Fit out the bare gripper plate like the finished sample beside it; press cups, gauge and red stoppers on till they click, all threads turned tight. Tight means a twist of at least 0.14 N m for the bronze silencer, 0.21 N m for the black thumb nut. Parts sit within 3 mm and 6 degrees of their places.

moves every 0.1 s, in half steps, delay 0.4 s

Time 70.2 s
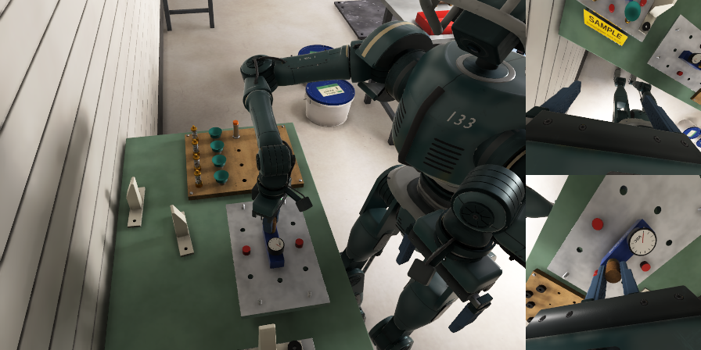C546 R508698398500600500447500415024e501640472 L565641323500600500459500591110e623611281

R501498499500604500500
R500498500500606500500
R500500500500604500500
R499498499499606501500
R500498500499606501500
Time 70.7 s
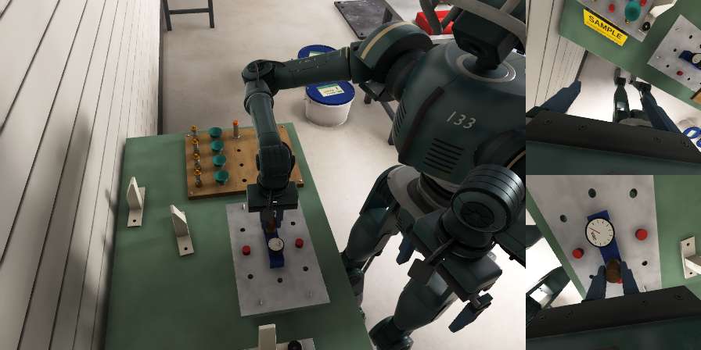C546 R508698398500600501401500511024e502643472 L565641323500600500459500591110e623611281

R499498499500604500500
R499498499500606500500
R500498500499606501500
R500498500499608501500
R499498499500606500500
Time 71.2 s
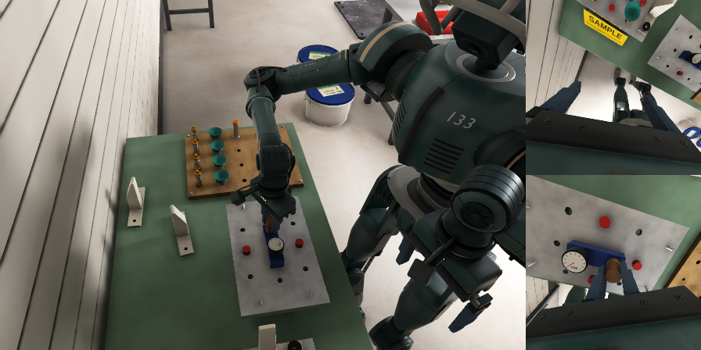C546 R508698398500600501447500585024e504647472 L565641323500600500459500591110e623611281

R499498499500604500500
R499498499499606501500
R500498500499598501500
R500498500499562501500
R499498499500522500500
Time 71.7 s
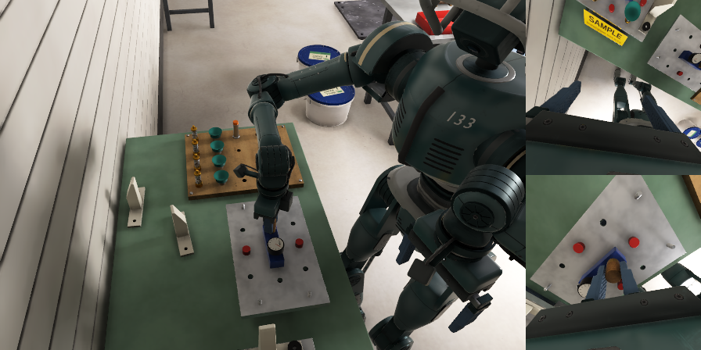C546 R508698398501600501544499590024e506653472 L565641323500600500459500591110e623611281

hold
hold
R500498500499500501510
R500498500499500501509
hold
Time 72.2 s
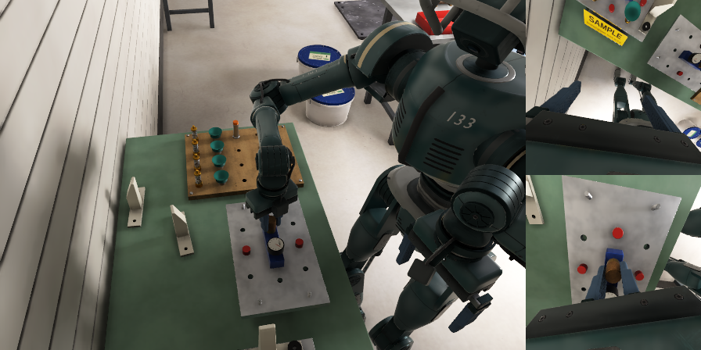C546 R508698398501600501586499551024e508657471 L565641323500600500459500591110e623611281

hold
R500500500500492500500
R500500500500454500500
R501500501500414500500
R501502501500398500500
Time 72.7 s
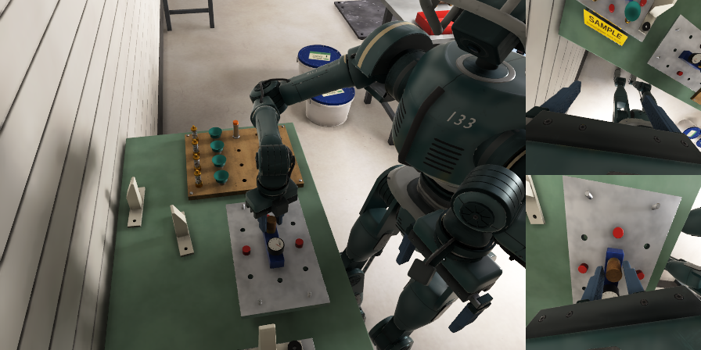C546 R508698398500600500586500551033e508657471 L565641323500600500459500591110e623611281

R500500500500396500500
R500500500500394500500
R500500500500394500500
R500500500500394500500
R500500500500394500500
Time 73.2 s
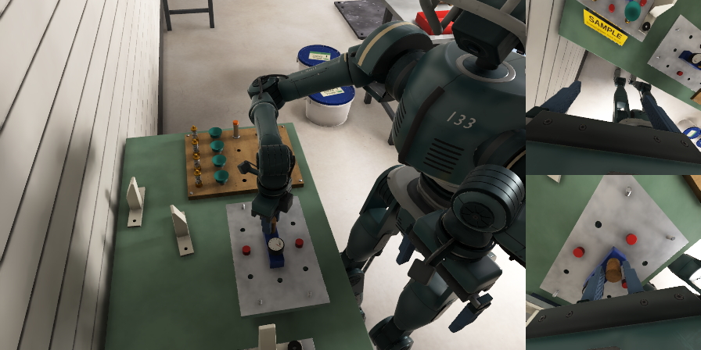C546 R509698398501600500539499592033e506654472 L565641323500600500459500591110e623611281

R500500500500394500500
R500500500500394500500
R500500500500394500500
R500500500500396500500
R500500500500394500500
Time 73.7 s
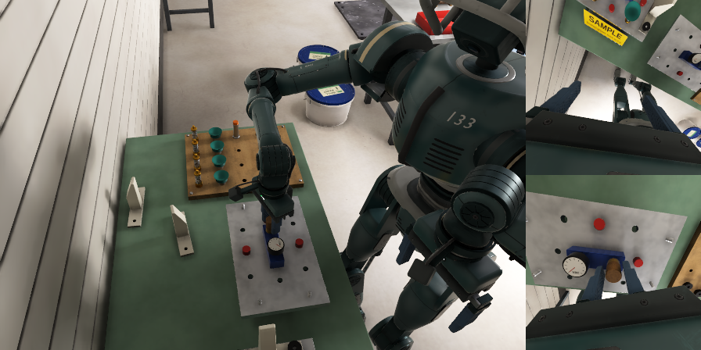C546 R509698398500600501434500575033e504647472 L565641323500600500459500591110e623611281

R500500500501394499500
R500500500499394499500
R500500500499394499500
R500498500500394500500
R500500500500396500500
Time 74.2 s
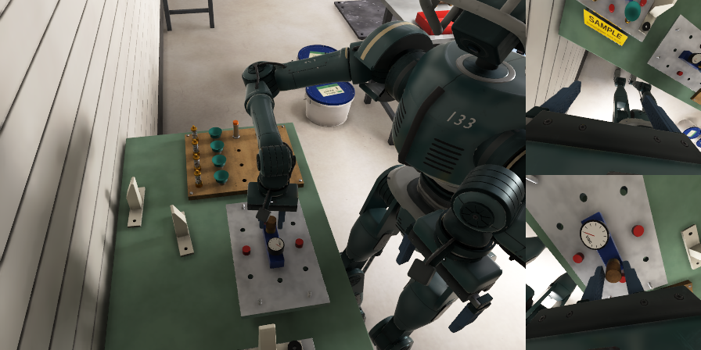C546 R508698398500600501401500484033e502643472 L565641323500600500459500591110e623611281

R500500500500394500500
R500500500500394500500
R500500500500396500500
R500500500500394500500
R500500500500394500500
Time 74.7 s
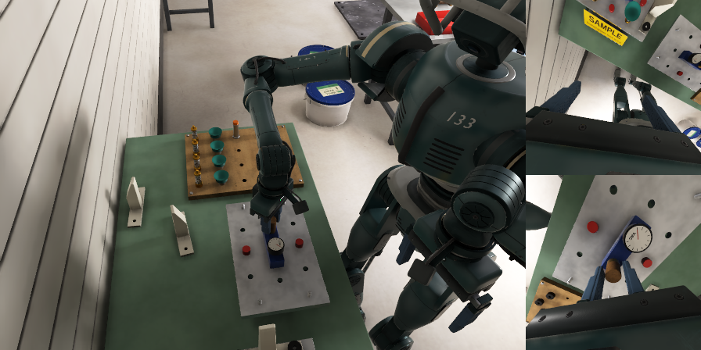C546 R508698398500600500453500412033e501640472 L565641323500600500459500591110e623611281

R500500500501402499500
R500500500501440499500
R500502500500478500500
R500502500
hold
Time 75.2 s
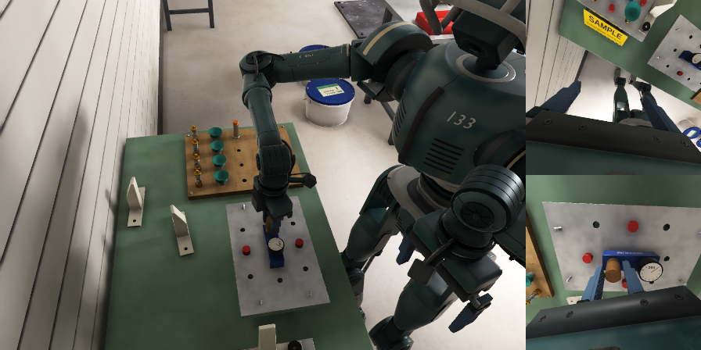C546 R508698398500600500556500417033e501636472 L565641323500600500459500591110e623611281

R500500500500502500483
hold
hold
hold
R500500500500508500500
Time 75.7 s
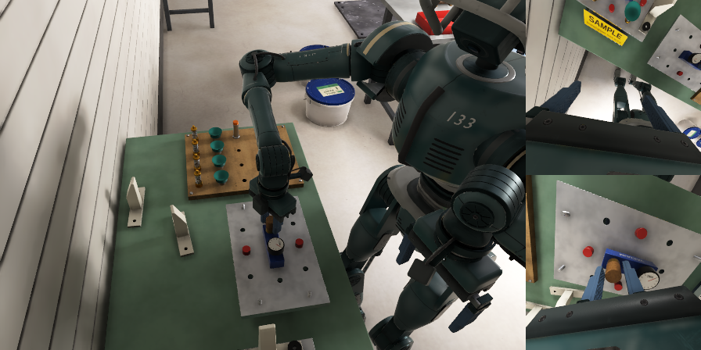C546 R508698398500600500564500423033e500636472 L565641323500600500459500591110e623611281

R500500500500544500500e500498500
R500500500500584500490
R500500500500604500500
R500500500500606500500
R500500500500604500500
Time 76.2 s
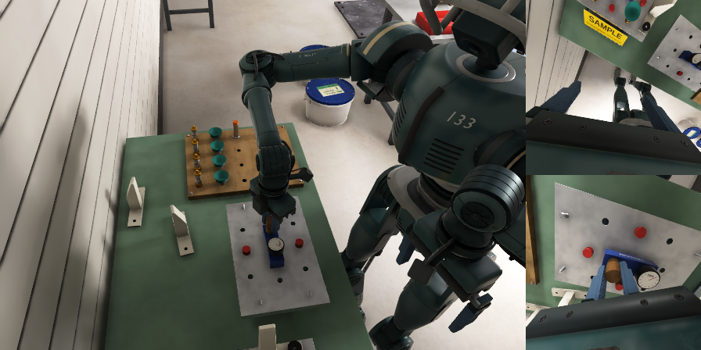C546 R508698398500600500558500419024e500636472 L565641323500600500459500591110e623611281

R500500500500606500500
R500500500500606500500
R500500500500606500500
R499500499501606501500
R500498497501606501500
